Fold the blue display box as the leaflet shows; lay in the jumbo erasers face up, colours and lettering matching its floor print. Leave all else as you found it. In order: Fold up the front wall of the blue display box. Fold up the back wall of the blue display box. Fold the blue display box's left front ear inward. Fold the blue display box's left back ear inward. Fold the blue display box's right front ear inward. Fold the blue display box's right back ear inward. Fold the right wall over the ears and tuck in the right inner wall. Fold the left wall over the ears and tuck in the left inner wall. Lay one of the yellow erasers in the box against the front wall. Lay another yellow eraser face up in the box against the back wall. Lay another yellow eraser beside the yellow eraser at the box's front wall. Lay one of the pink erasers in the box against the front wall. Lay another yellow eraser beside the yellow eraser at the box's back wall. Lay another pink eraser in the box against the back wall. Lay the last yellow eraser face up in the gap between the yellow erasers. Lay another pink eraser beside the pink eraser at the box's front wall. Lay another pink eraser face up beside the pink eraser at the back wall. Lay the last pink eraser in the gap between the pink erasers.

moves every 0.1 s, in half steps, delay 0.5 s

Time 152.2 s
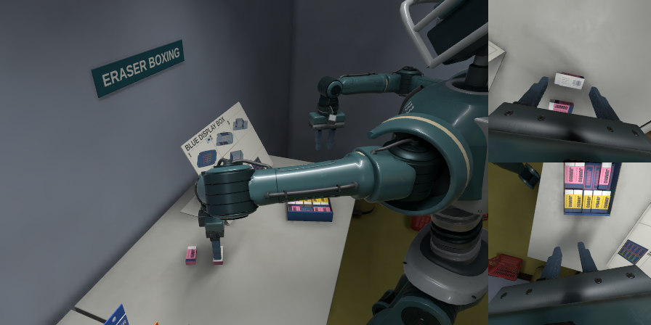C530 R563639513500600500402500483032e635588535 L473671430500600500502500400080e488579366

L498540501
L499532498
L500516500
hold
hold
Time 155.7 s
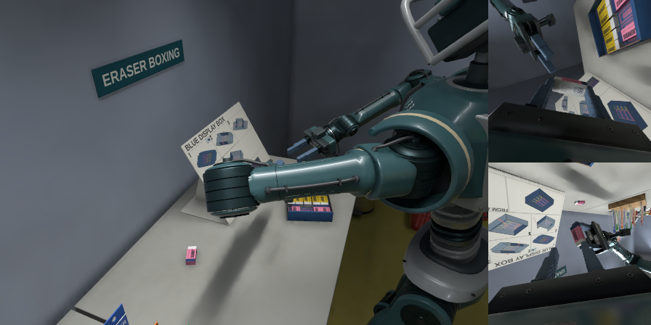C530 R536629482416520449555521419044e644585536 L525632473547517587452588509059e489579365

hold
hold
hold
hold
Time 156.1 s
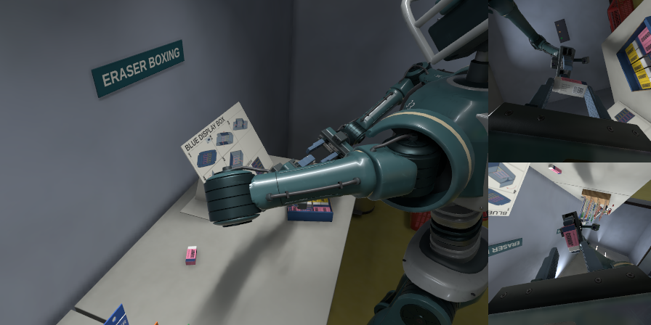C530 R548625471429501430561549438044e646585536 L541625464570501572464587534059e489581364

hold
R484504482500498500496
R471506466
R470506465500500500500
R476502475
R487500487
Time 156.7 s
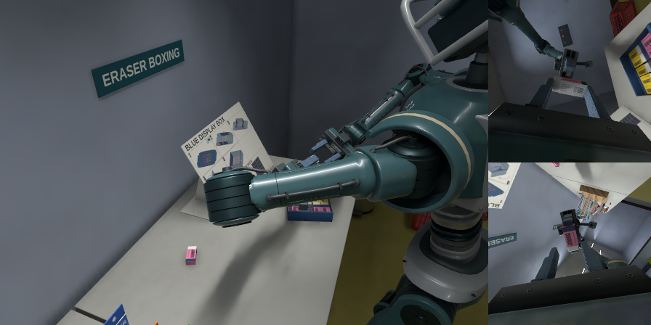C530 R548624470429500429561550439044e646585536 L542624464570500571464587535059e489581364

hold
hold
R501500502500500500482
hold
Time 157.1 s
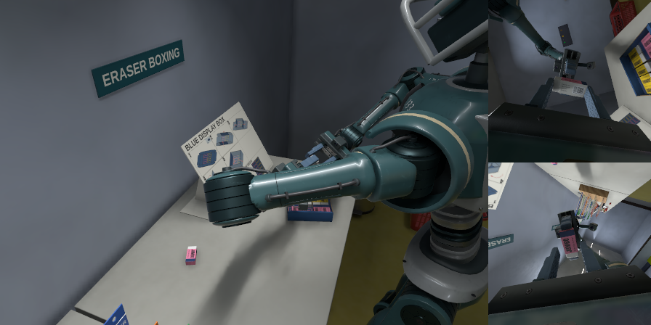C530 R543625464430500429562550439040e639590535 L542624464570500571464587535059e489581364

R500500500
hold
hold
hold
